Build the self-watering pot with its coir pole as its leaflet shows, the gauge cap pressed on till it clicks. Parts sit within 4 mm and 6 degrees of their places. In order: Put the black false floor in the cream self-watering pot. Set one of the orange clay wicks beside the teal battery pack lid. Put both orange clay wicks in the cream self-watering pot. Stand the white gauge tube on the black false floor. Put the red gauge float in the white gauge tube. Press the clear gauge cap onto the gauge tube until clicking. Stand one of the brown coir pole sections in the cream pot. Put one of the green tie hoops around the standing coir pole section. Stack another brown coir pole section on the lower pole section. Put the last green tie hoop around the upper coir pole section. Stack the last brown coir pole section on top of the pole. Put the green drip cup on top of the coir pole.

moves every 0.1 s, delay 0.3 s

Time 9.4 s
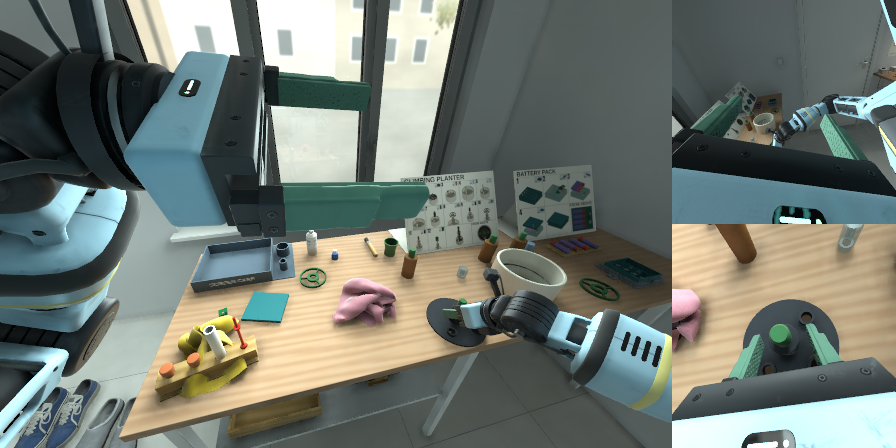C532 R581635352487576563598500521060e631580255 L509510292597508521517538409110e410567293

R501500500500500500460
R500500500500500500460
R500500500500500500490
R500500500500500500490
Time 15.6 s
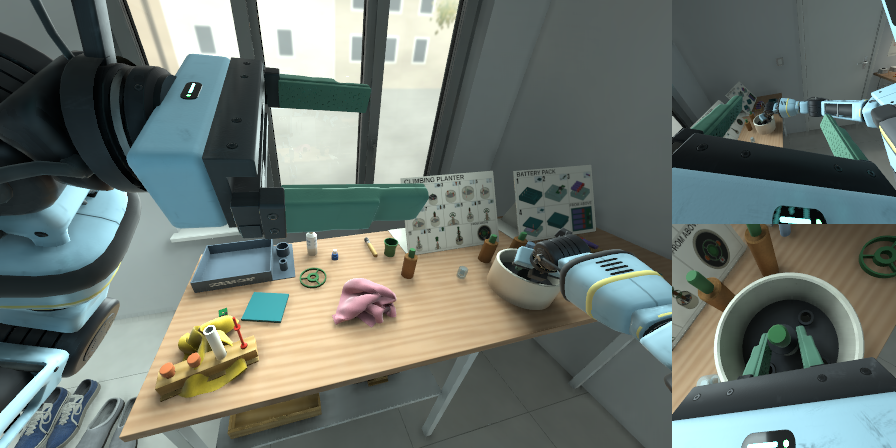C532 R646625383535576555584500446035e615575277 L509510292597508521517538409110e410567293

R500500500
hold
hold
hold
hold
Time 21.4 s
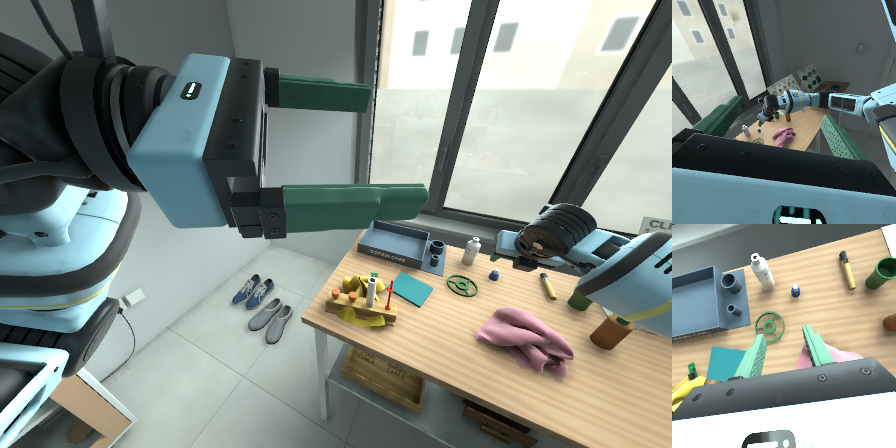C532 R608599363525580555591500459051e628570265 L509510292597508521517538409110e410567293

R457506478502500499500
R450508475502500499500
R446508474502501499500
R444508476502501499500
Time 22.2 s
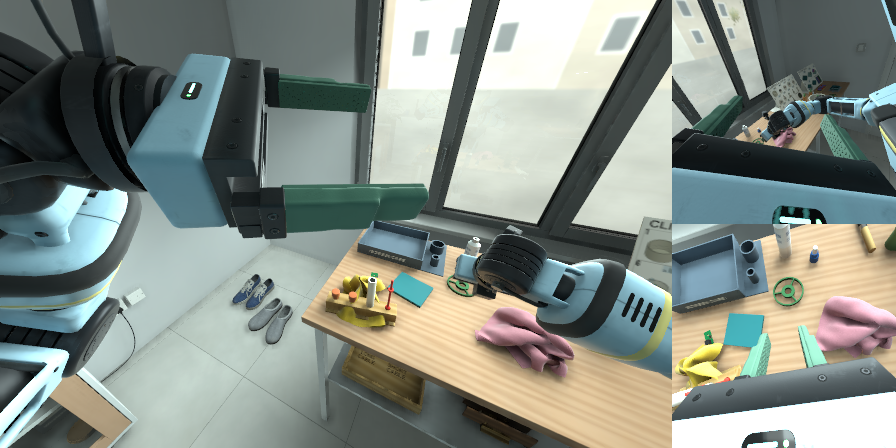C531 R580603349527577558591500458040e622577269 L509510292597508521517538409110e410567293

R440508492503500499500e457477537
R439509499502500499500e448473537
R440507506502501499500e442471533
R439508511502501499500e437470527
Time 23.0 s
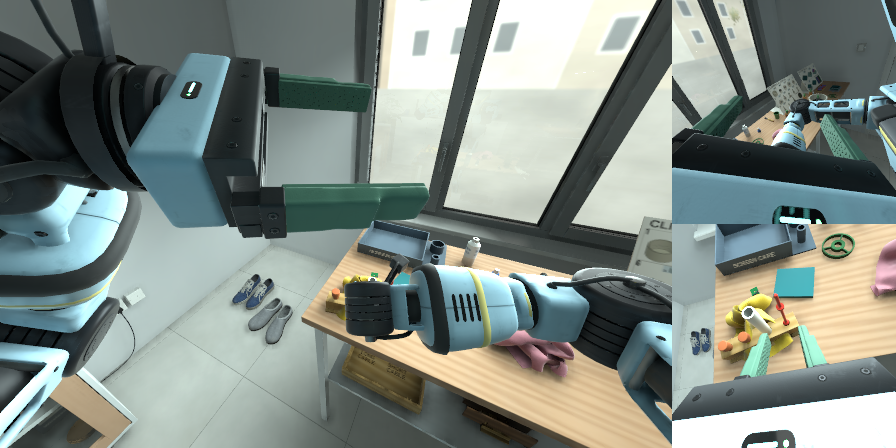C532 R525611341532569565590500456040e583561297 L509510292597508521517538409110e410567293

R492514514
R500508508
R501504504
hold
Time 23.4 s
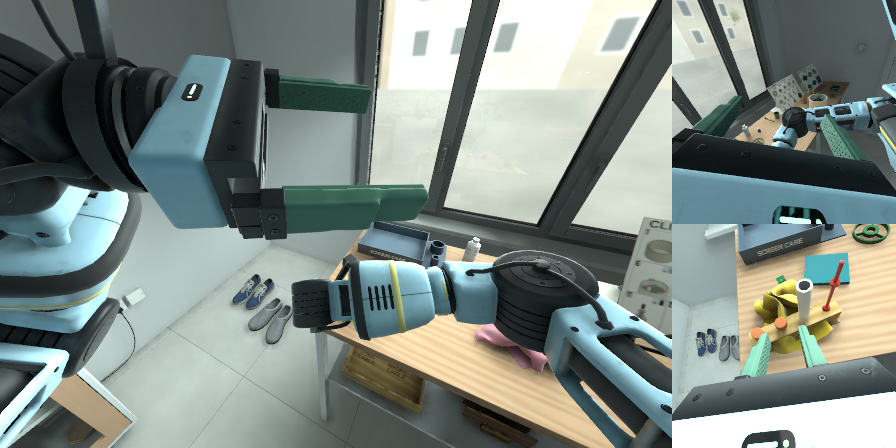C532 R507617350533567566590499456040e562560299 L509510292597508521517538409110e410567293

hold
hold
hold
hold
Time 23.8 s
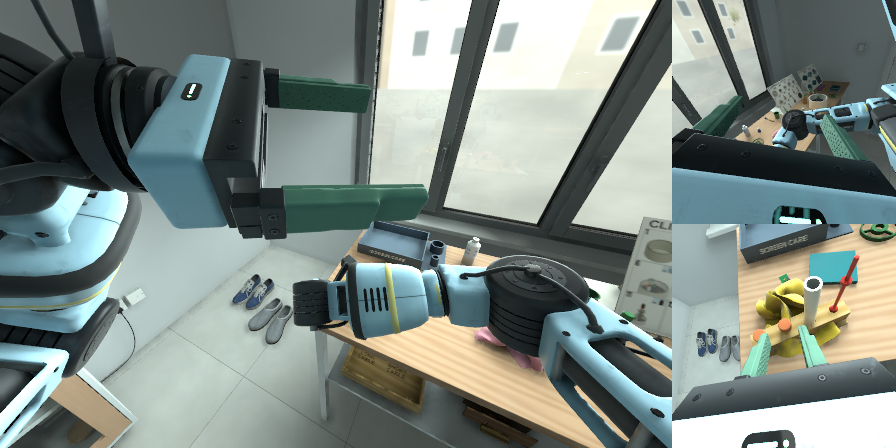C531 R506619352533567567590500456040e561561299 L509510292597508521517538409110e410567293

R503506505
R506514512
R509519517500501500500
R510520519
R507516515
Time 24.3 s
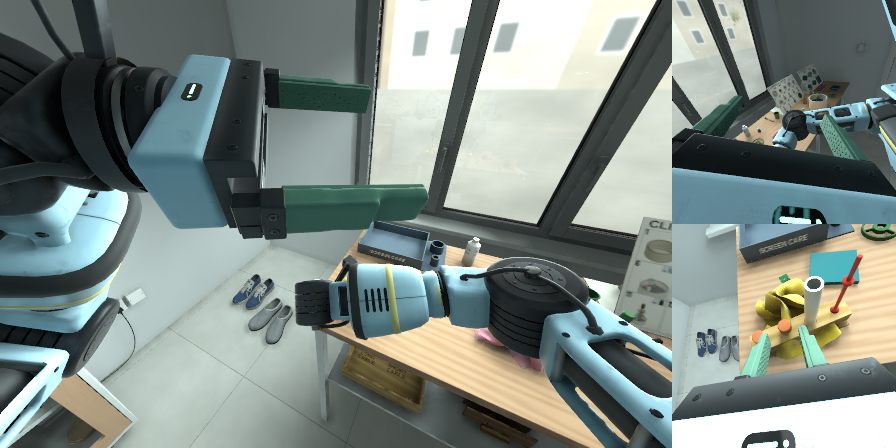C531 R507621354532567567590500457040e562562299 L509510292597508521517538409110e410567293

R505510510
R502505504
R501502501
hold
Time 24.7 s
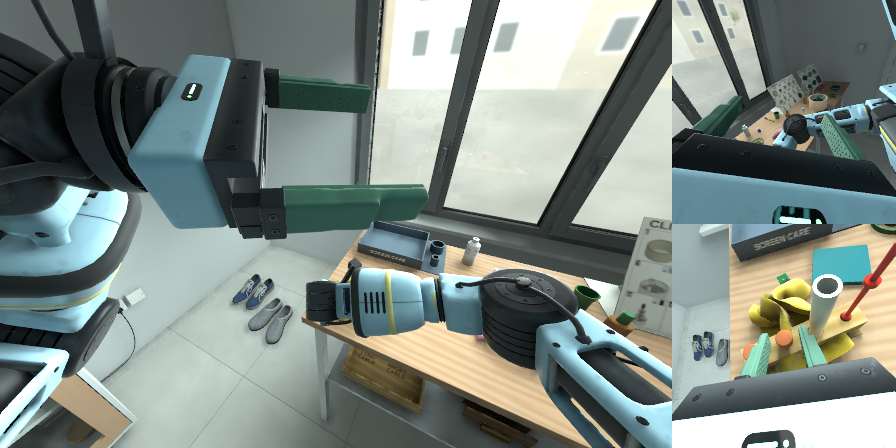C532 R511628361533567566590500456040e561566299 L509510292597508521517538409110e410567293

R500500500500500500460
hold
hold
hold
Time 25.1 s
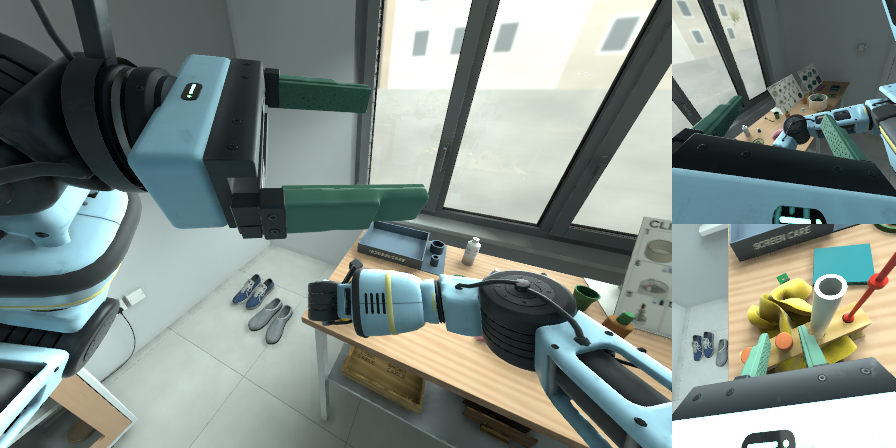C532 R511629362533567567590500456040e561567298 L509510292597508521517538409110e410567293

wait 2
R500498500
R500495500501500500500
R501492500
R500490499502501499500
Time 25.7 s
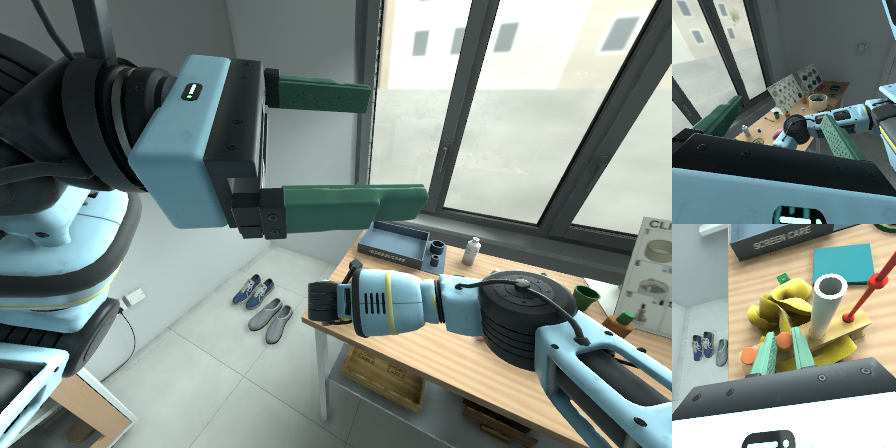C532 R511629362533567567590500456022e561567298 L509510292597508521517538409110e410567293

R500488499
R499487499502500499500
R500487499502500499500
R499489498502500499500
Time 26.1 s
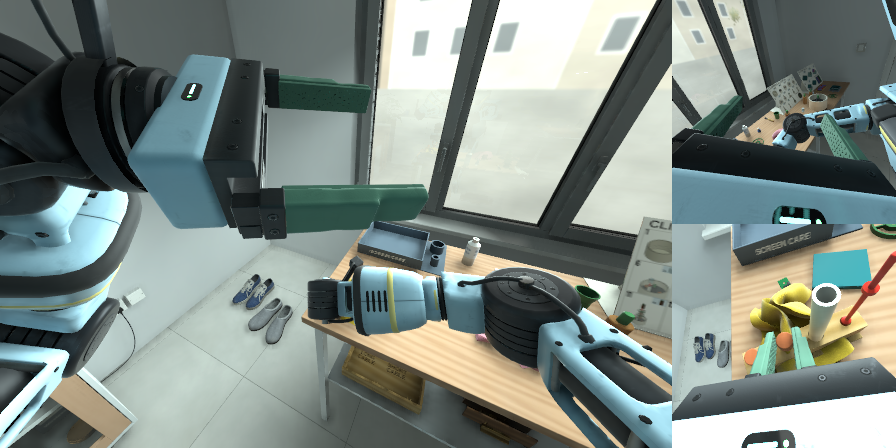C532 R511627362533566567590500456023e562565299 L509510292597508521517538409110e410567293

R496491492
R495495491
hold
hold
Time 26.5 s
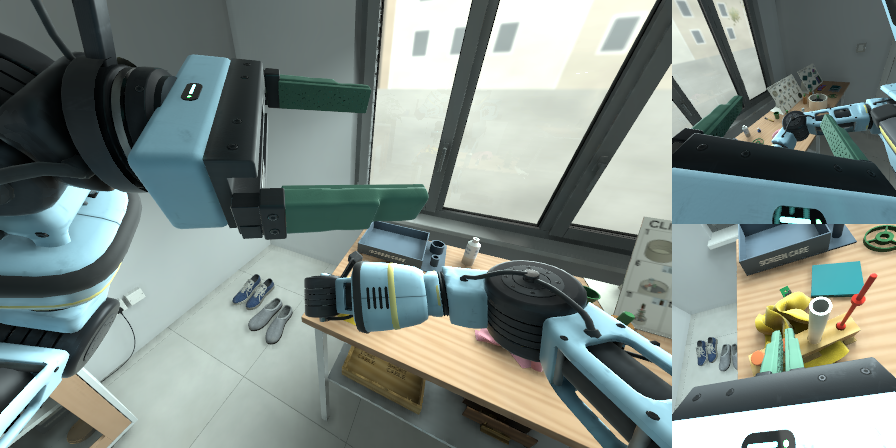C532 R511621361535563569589500455000e562563299 L509510292597508521517538409110e410567293

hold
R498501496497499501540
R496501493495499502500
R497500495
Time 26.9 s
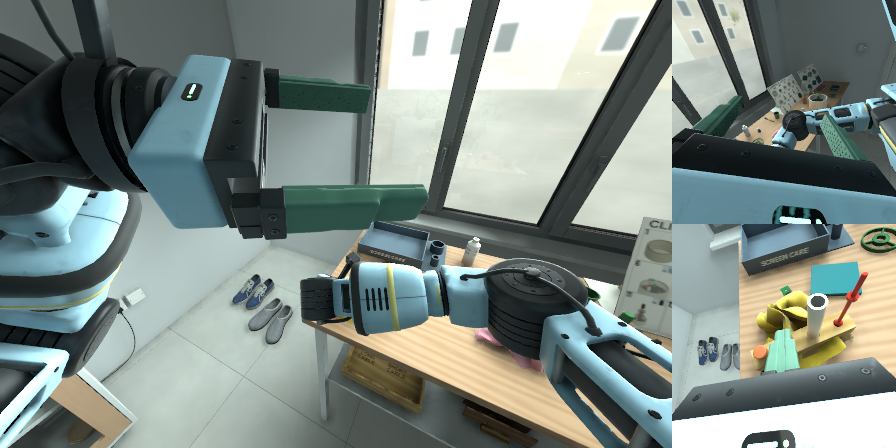C531 R510620359535563570589500455000e562562299 L509510292597508521517538409110e410567293

R499500498
hold
hold
hold
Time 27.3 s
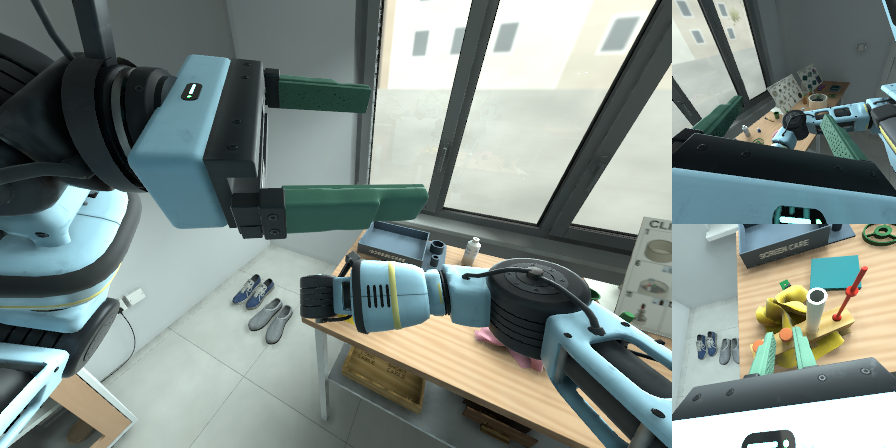C531 R509620357533566567590500456032e562562299 L509510292597508521517538409110e410567293

R501508502
R502517504499499501500
R503521507
R505521509
R505517509
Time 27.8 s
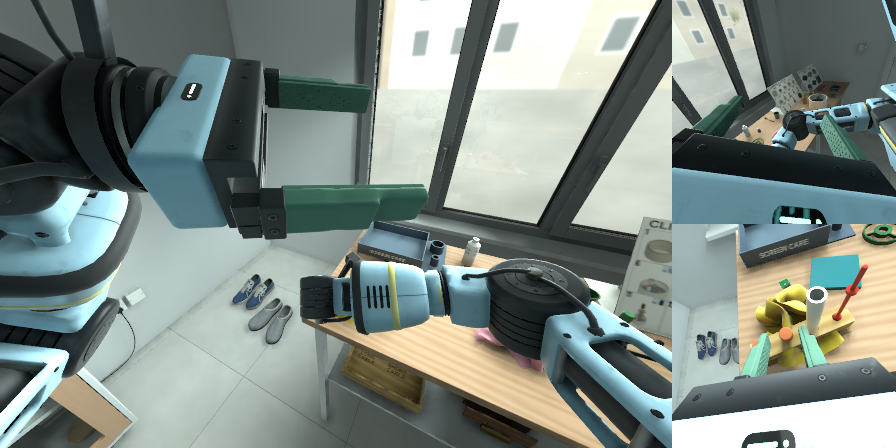C532 R509620357533566567590500456040e562563299 L509510292597508521517538409110e410567293

R504510508
R502504505
hold
hold
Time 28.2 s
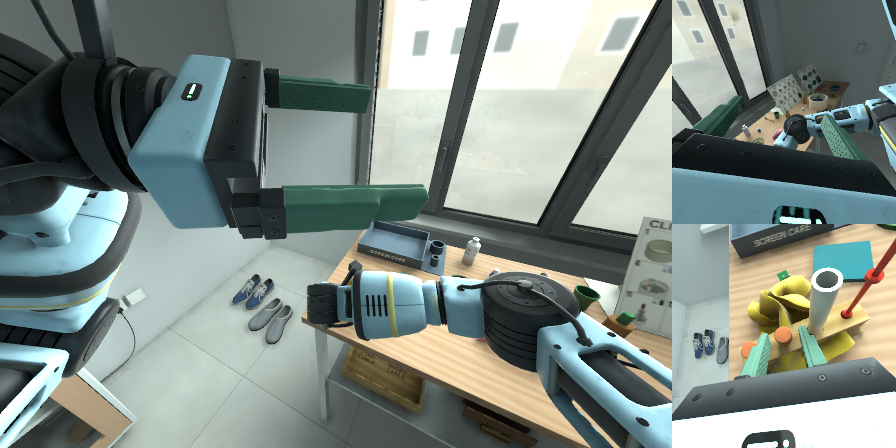C532 R510629360532567567590500457040e562568298 L509510292597508521517538409110e410567293

R500500500500500500460
hold
hold
hold
hold
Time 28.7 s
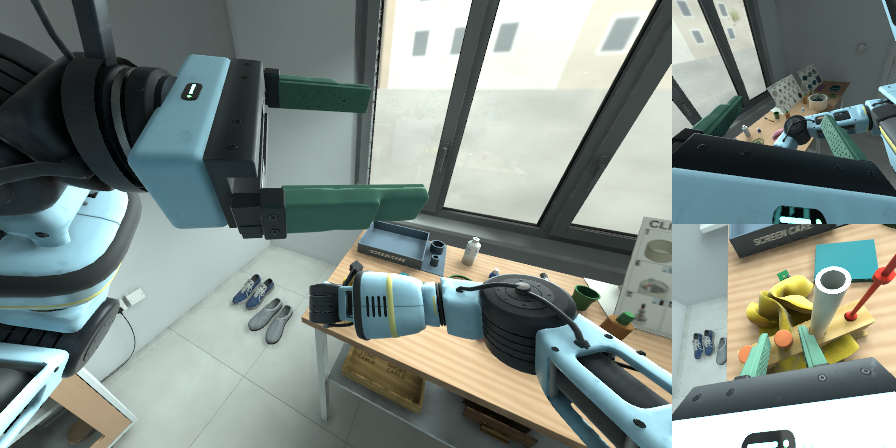C532 R511631362532567567590500457040e562568298 L509510292597508521517538409110e410567293

hold
R500497500
R500494500
R500490500
R500488500
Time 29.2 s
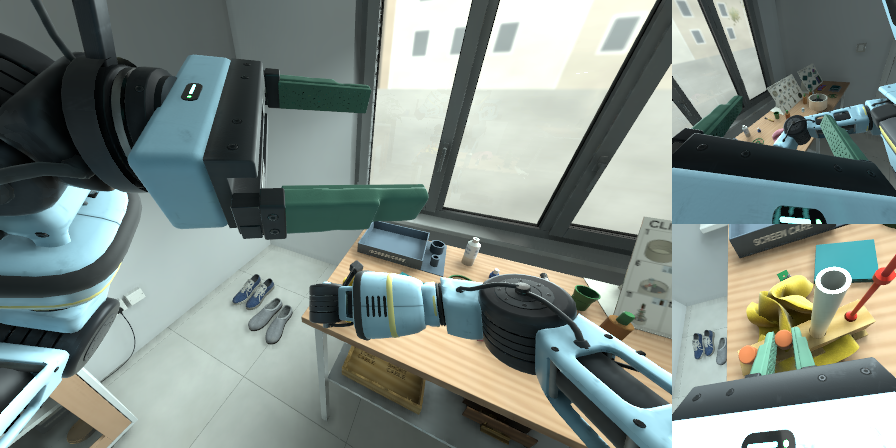C532 R511631362532567567590500457022e562568298 L509510292597508521517538409110e410567293

R500486500
R500485500
R500485500
R499485499
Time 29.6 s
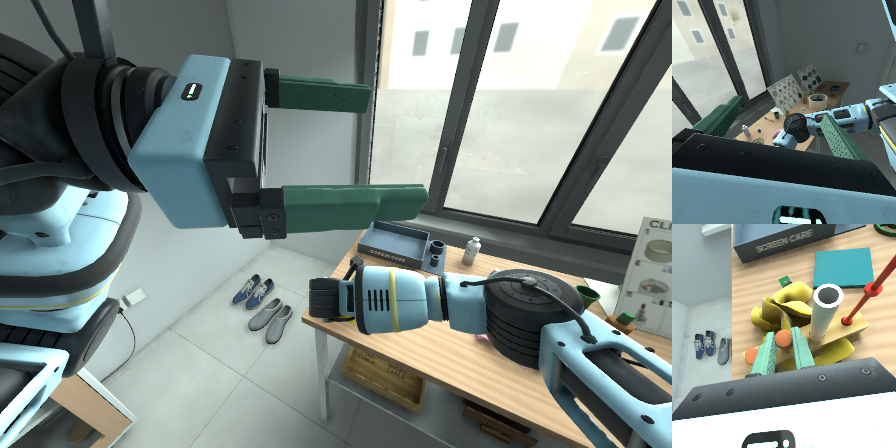C532 R511626362532567567590500457022e563566299 L509510292597508521517538409110e410567293

R497489492
R494493484
R497496475500498500500
R505497467500495500500e519493500
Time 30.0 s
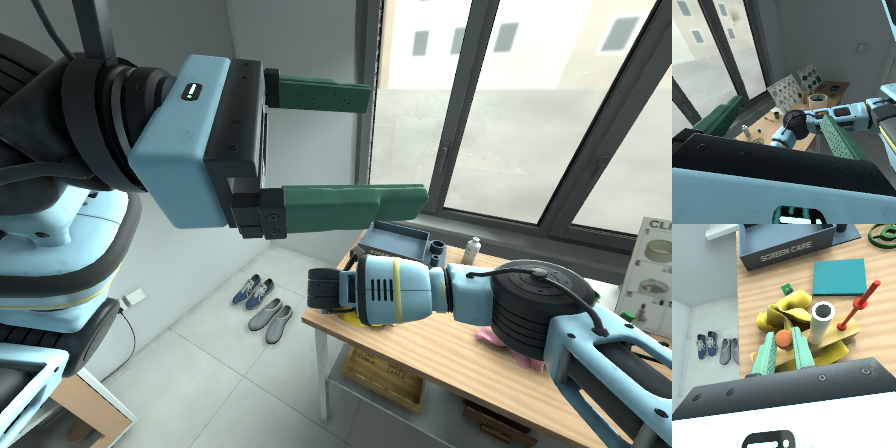C532 R511620361532567567590500457022e564563299 L509510292597508521517538409110e410567293

R518500465500490499500
R529505467500487499500
R535508473500485500500
R537508479500483500500
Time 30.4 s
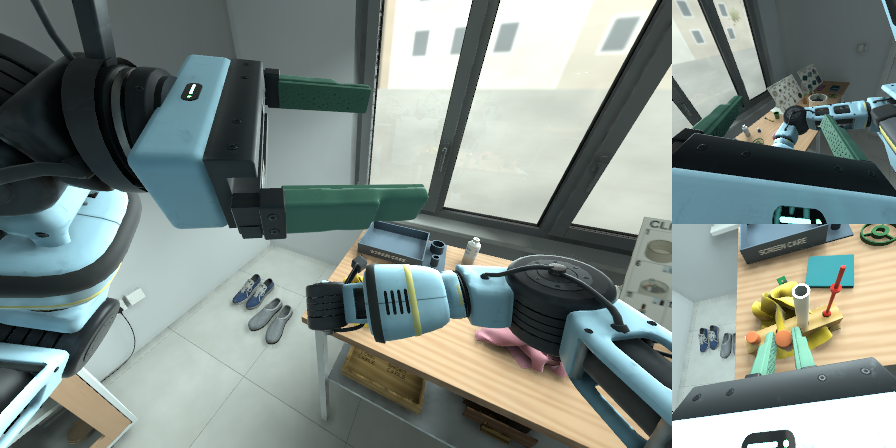C532 R511618351529567568592501461022e568561299 L509510292597508521517538409110e410567293

R538508487500482500500e556492479
R538508494500482499500e553490475
R538508501500482499500e552492470
R538508506500483500500e548493467
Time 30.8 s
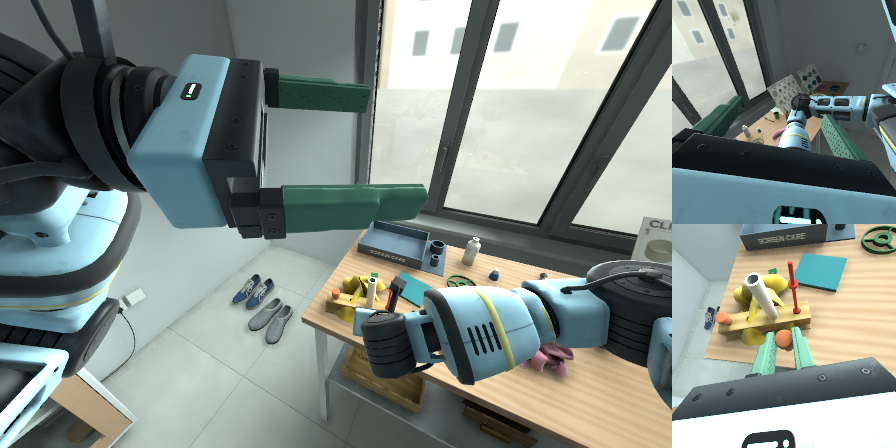C532 R527621338510567574599500486022e591559294 L509510292597508521517538409110e410567293

R538508511500483500500e543493466
R540508516500483500500e539498464
R539508520500484500500e533505465
R537507521500487500500e524509471
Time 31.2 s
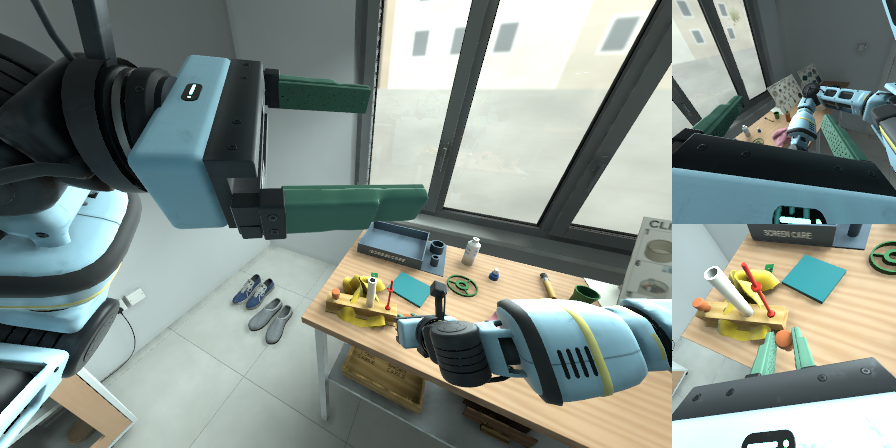C531 R544625339491567574599500513022e614555282 L509510292597508521517538409110e410567293

R527505516500491500500e514508481
R516503511500495500500
R508501506
R504501502500499500500
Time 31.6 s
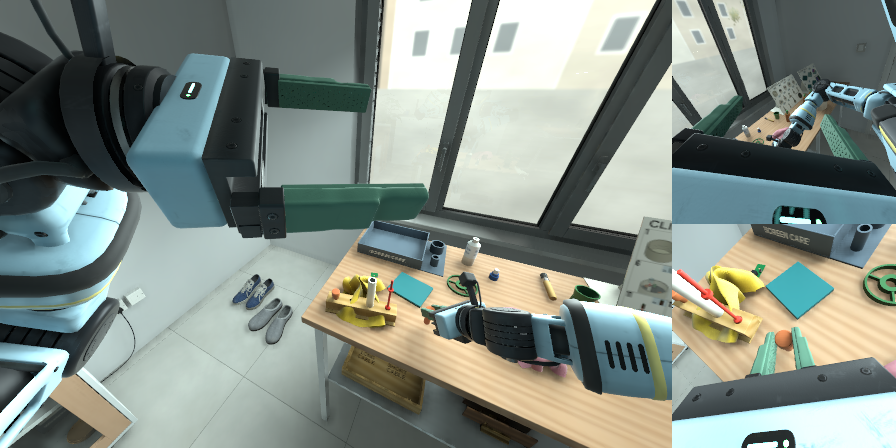C531 R560628348475567570594500534022e628556268 L509510292597508521517538409110e410567293

hold
hold
hold
hold
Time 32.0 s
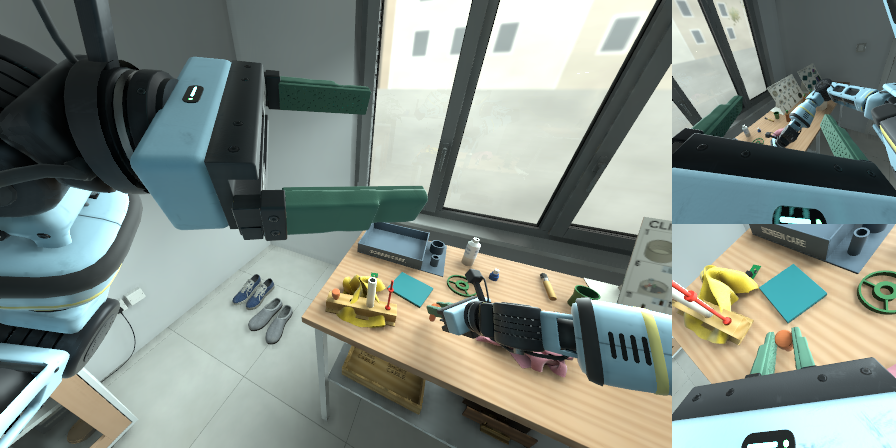C532 R563629350472567569593500538022e630557266 L509510292597508521517538409110e410567293

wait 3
R500501500
R500504500
R500505500
R500505500
R500504500
R500504500
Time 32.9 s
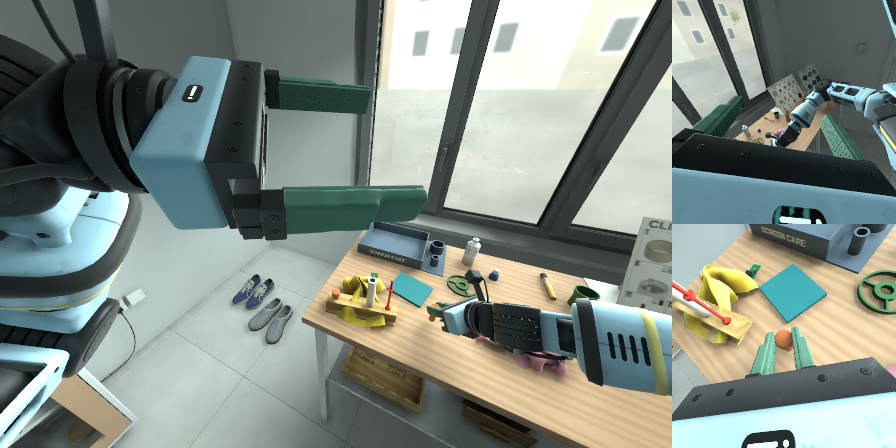C532 R563629350472567569593500538022e630558266 L509510292597508521517538409110e410567293

R500503500
R500503500
R500503500
R500503500
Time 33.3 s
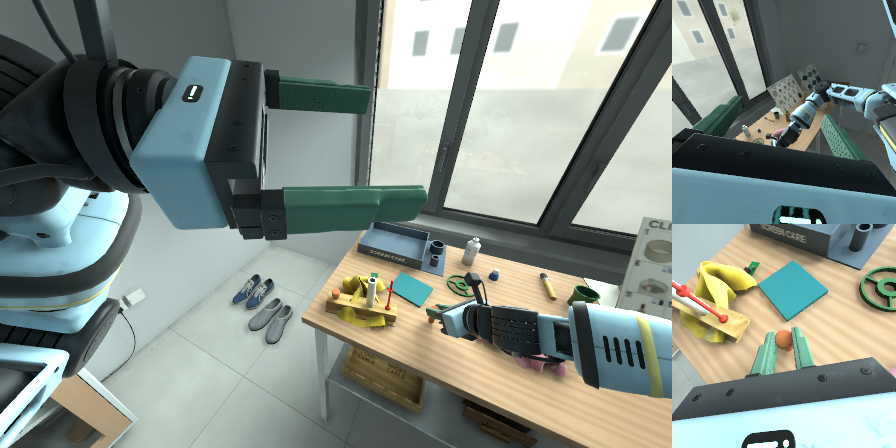C532 R563631350472567569593500538022e629559266 L509510292597508521517538409110e410567293

R500502500
R500500500
hold
hold
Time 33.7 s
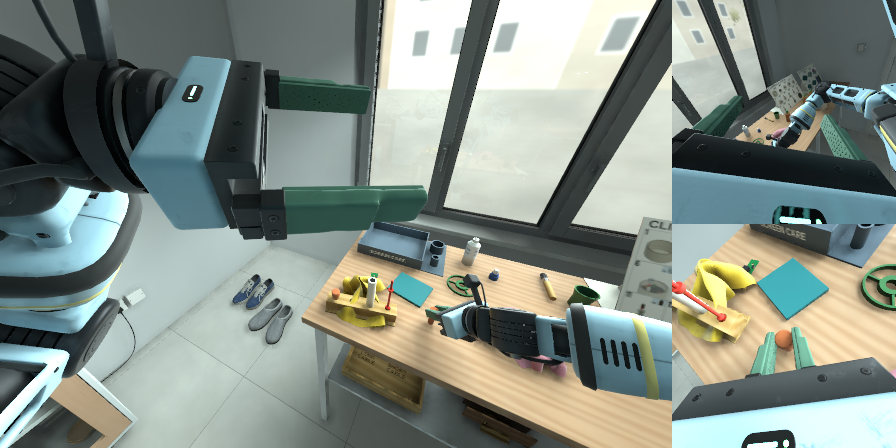C531 R563633350472567569593500538022e629560266 L509510292597508521517538409110e410567293

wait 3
R500500500500500500522
hold
hold
R501500500
hold
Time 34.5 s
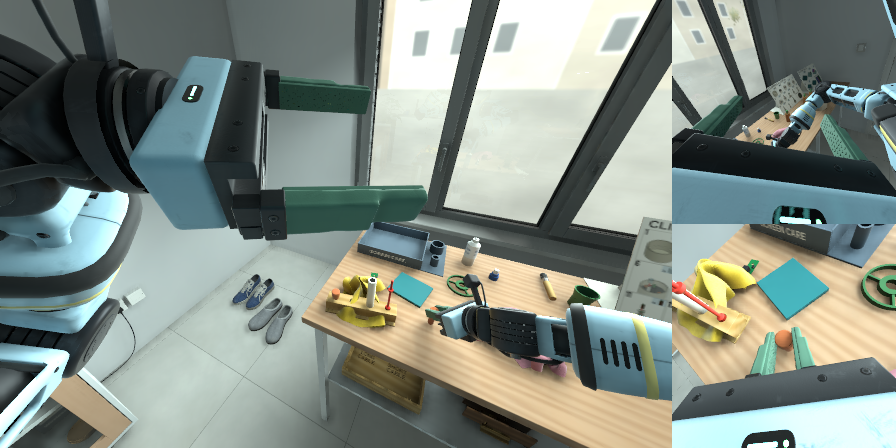C532 R563632350472567569593500538028e629560266 L509510292597508521517538409110e410567293

R500499500496500499500
R499498500490500496500
R499497500487500495500
R500498500486500495500
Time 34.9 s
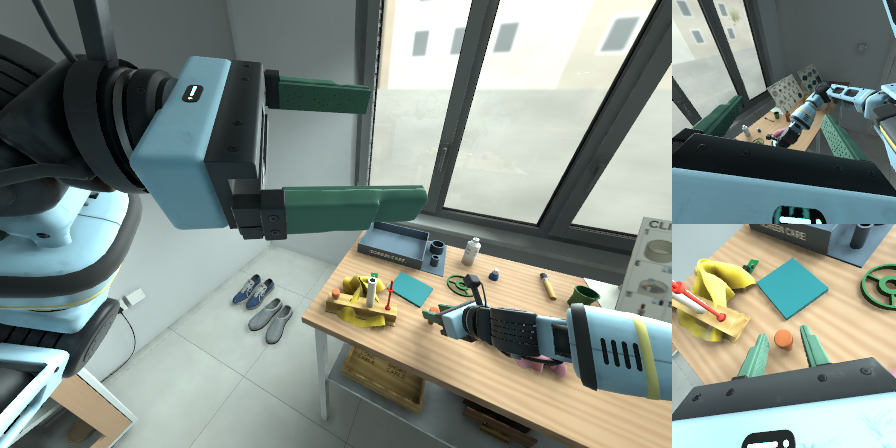C532 R563633350472567569593500538044e629560266 L509510292597508521517538409110e410567293

R501498499485500494500e487483515
R500498498485500494500
R499498498487500495500
R500497499489500496500
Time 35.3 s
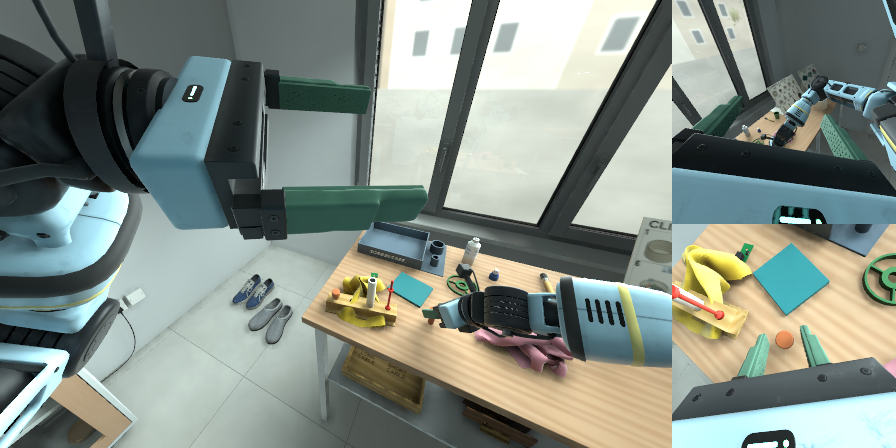C532 R564632350477580556593500538044e625550272 L509510292597508521517538409110e410567293

R500498499492500497500
R499497499495500498500
R500498500497500499500
hold
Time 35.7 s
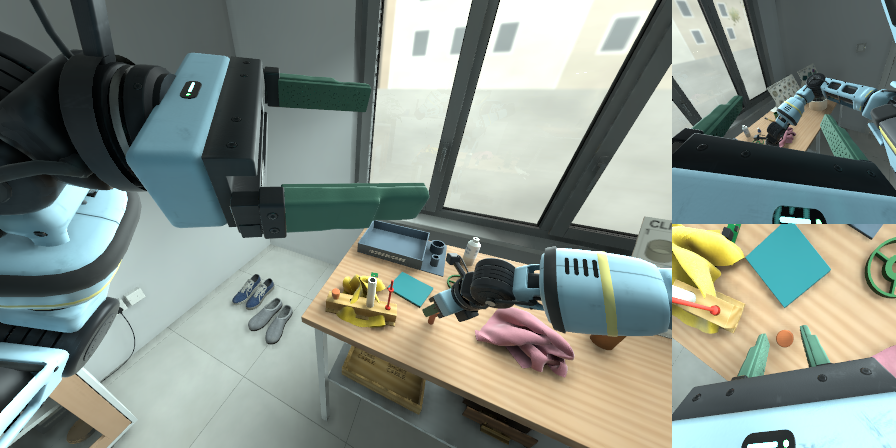C532 R564630349483590541593500538044e620545277 L509510292597508521517538409110e410567293

R500501500
hold
hold
R500504501
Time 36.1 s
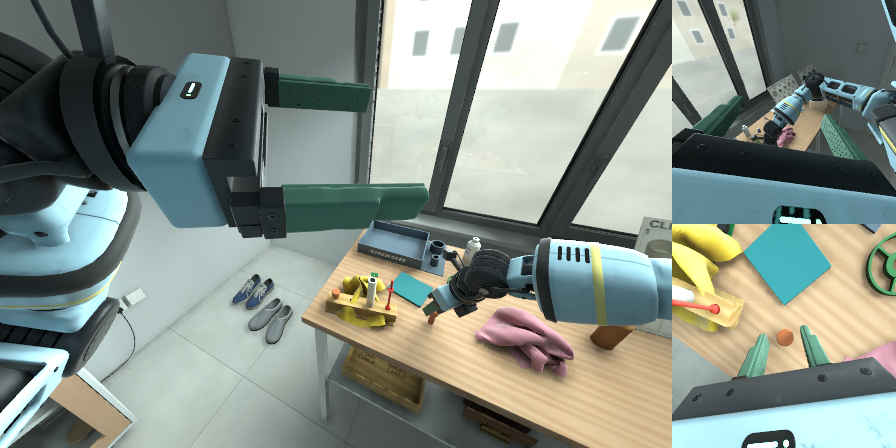C531 R564629349486593535593500538044e618544278 L509510292597508521517538409110e410567293

R500507503500501500460
R500505502500501499460
R500501501500500499460
R500500500500500500471
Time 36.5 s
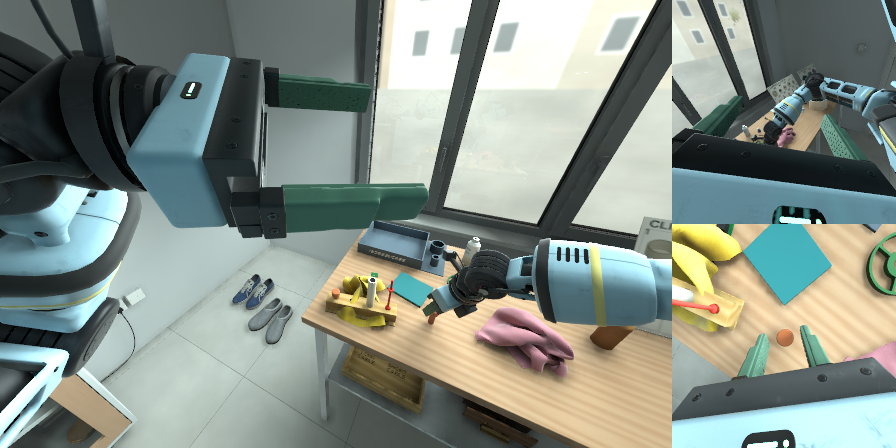C531 R564630349486593535593500538044e618545279 L509510292597508521517538409110e410567293

hold
hold
hold
hold
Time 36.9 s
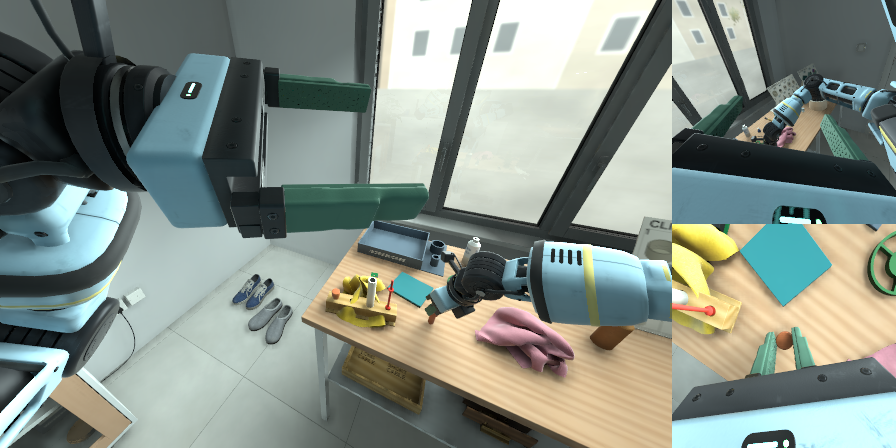C531 R564632350487593535593500537022e617545279 L509510292597508521517538409110e410567293

R500493500
R500484500
R500473498500501500500
R500464494e506480491
R499456489
R500451486500501500500
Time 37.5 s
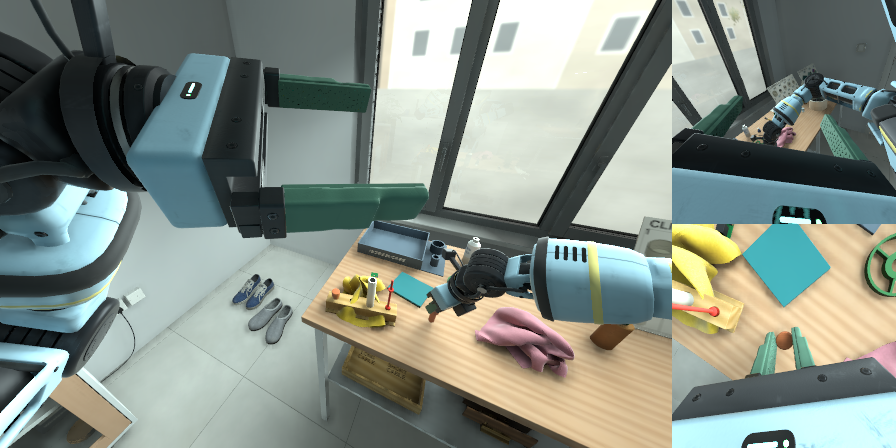C532 R564628350486593535593500537022e618544279 L509510292597508521517538409110e410567293

R500453481
R500453480499501500500
R499458480499502500500e508483484
R499464482e506485486
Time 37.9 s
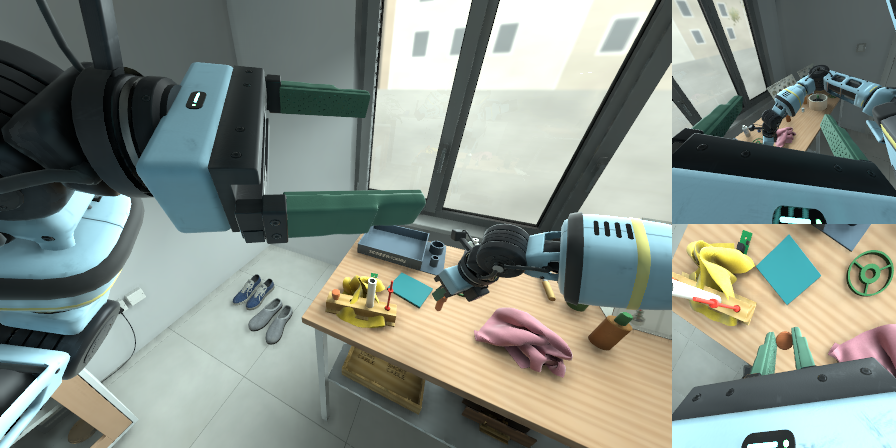C531 R564614347487593535593500536022e622536274 L509511292597508521517538409110e410568293

R499474487e505490489
R500483492e503494493
R500492496
hold
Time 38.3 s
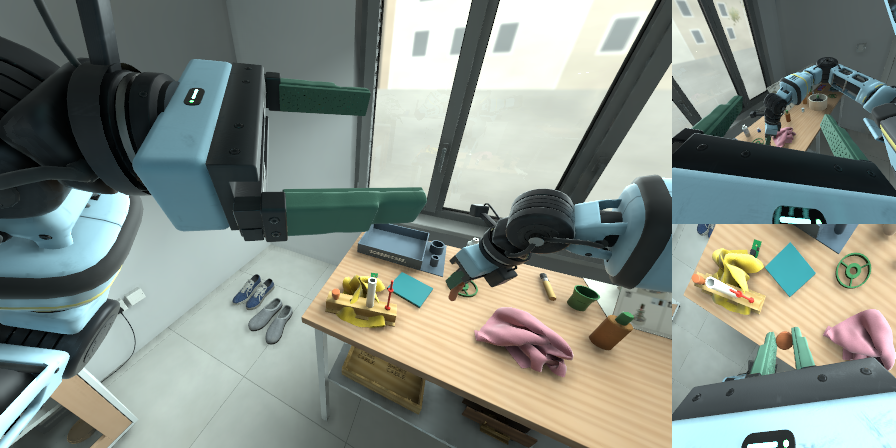C531 R563594338488593535594500534022e626529266 L509511292597508521517538409110e410568293

hold
hold
hold
L501502502499500501500
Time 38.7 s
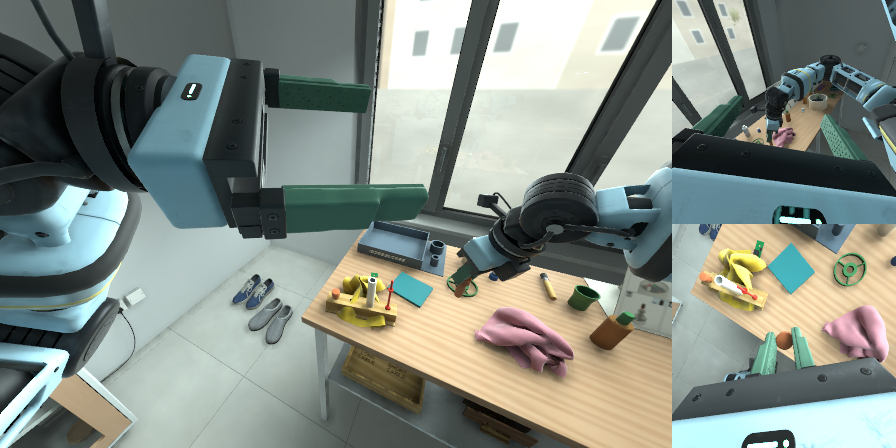C531 R563587335488593535594500534022e627527264 L509510292597508521517538409110e410567293

L504507507496499502500
L509515514492497504500e500498500
L512523521488494506500e499496500
L514531527485492508500e500496501
L515541533482491510500e501496501
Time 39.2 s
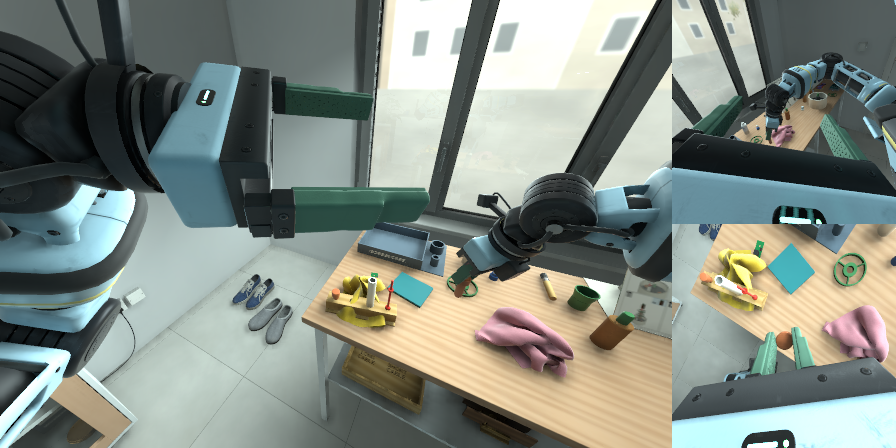C531 R563587335488593535594500534022e627527264 L509511293597510522517536408110e410567293

L514550538480488511500e501495501
L511557540480485512500e501494501
L506564542479482514500e501494502
L499568543480480514500e502493502
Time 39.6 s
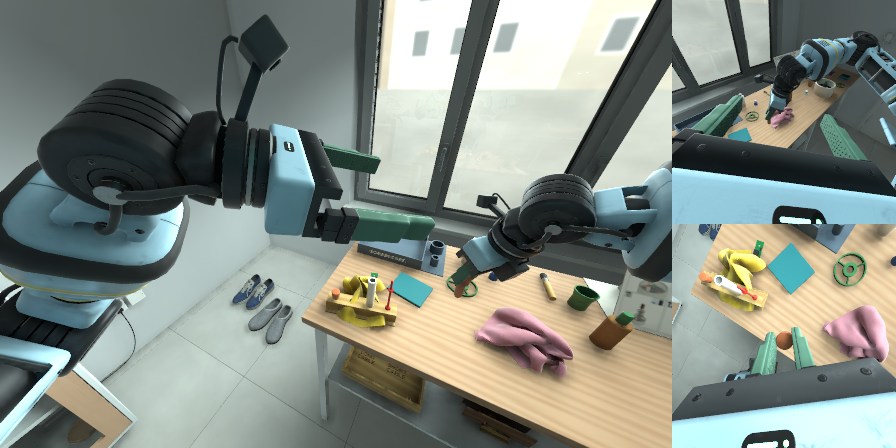C531 R563587335488593535594500534022e627527264 L515526305592527528524517404110e410566293

L491571542481478515500e500494501
L483571540483477515500e500494501
L477567537486476514500e500494501
L472563534489477513500e499496500
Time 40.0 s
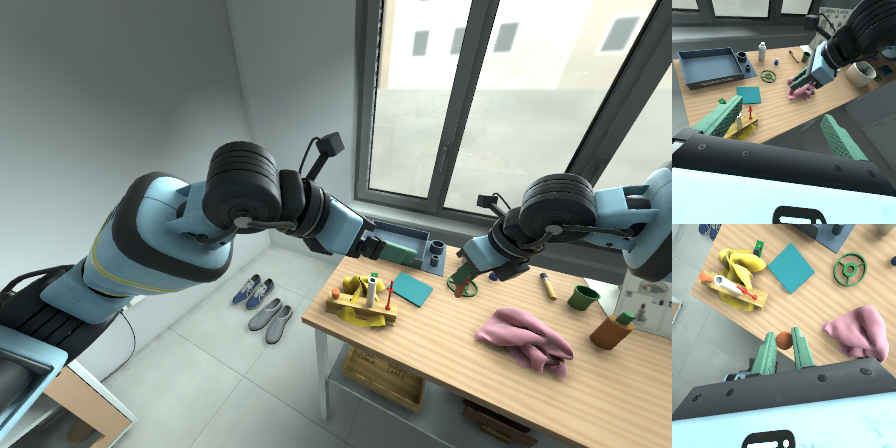C532 R563587335488593535594500534022e627527264 L517557326572557539551493415110e411563294

L469553529492479512500e499495500
L468547524494481511500e499496500
L471537519496484509500e499498500
L476526514497487507500e500497500
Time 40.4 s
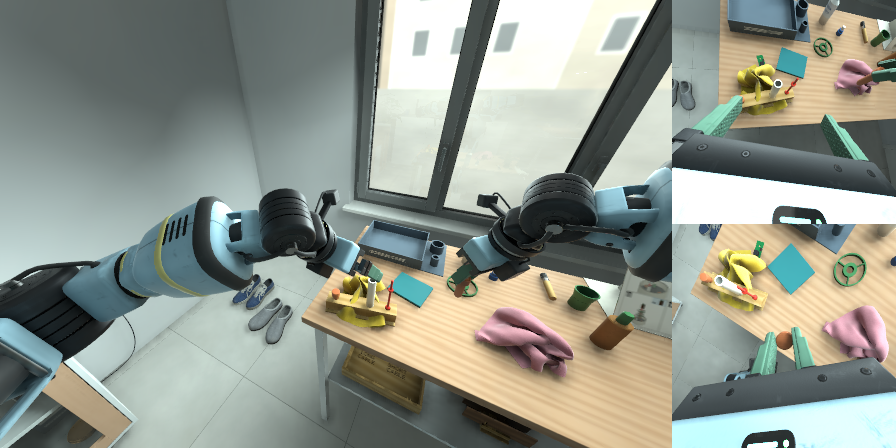C532 R563587335488593535594500534022e627527264 L506586342543578546579491440110e411562294

L484517509498492505500e500497500
L491508505499496503500
L497503501
hold
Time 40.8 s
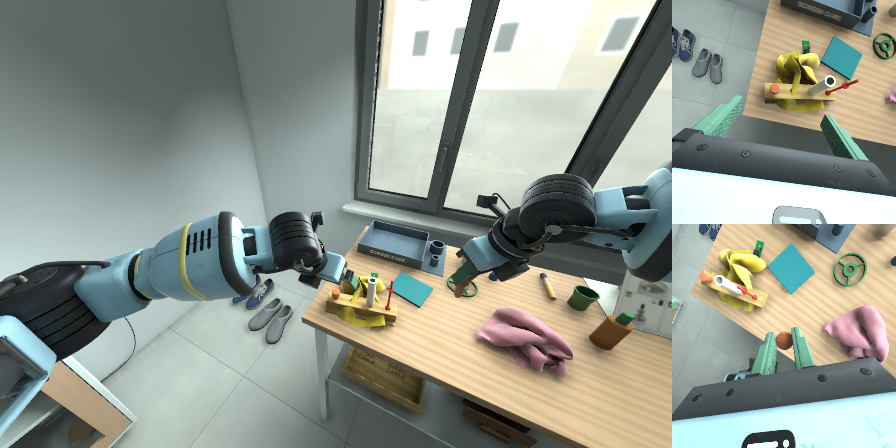C532 R563587335488593535594500534022e627527264 L494601349523584548591499459110e410561294

hold
L502508502500500500460
L503516506500500500460
L505525511500500500460
L507530514501500500460
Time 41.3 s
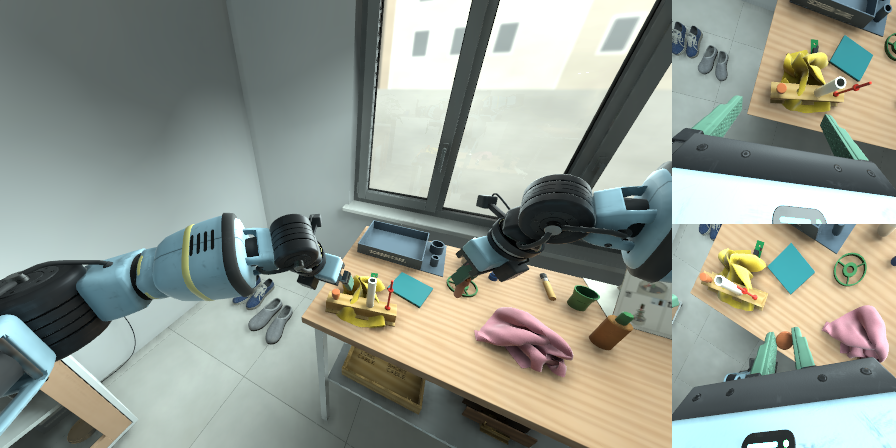C532 R563587335488593535594500534022e627527264 L493602350520585548592500461110e411560294

L506526512501500500466
L504516508
L502507504
L500504502
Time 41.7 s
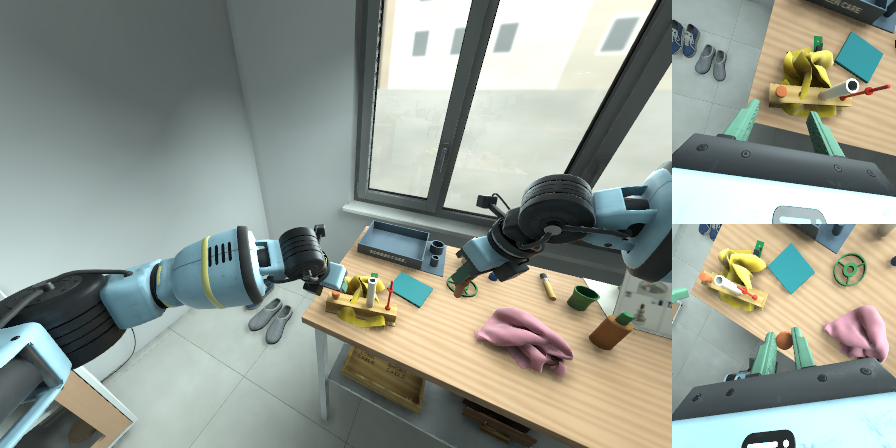C531 R563587335488593535594500534022e627527264 L495611354520585548592500461067e414566295

hold
hold
hold
hold
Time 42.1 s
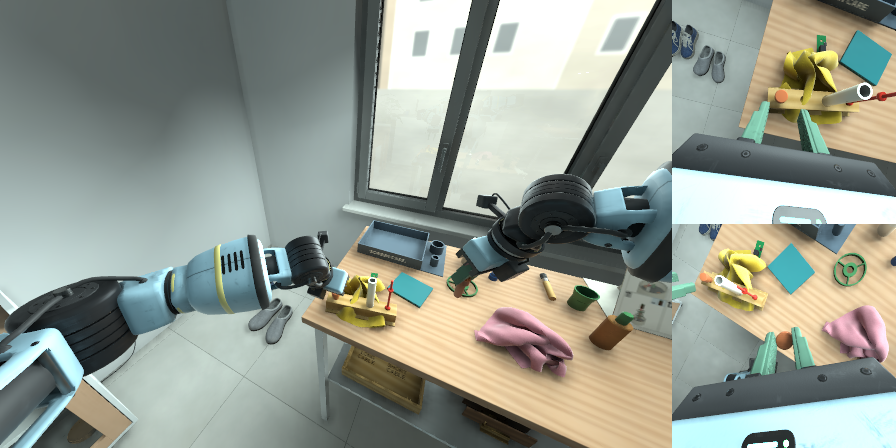C531 R563587335488593535594500534022e627527264 L496617357520585549592500461040e416568295

hold
L502507506
L503515512499500500500
L505523515
L506525517
L505521513
